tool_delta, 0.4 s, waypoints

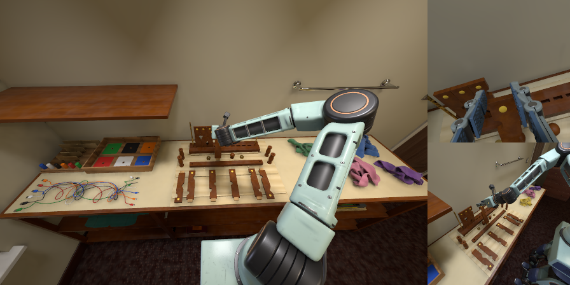R 31 528 643, -4 56 83, 100 3 3, 40. Base. Camera 814, 0 70 71, 100 0 0

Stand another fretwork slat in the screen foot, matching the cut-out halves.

R527493551500542497491 B500500500
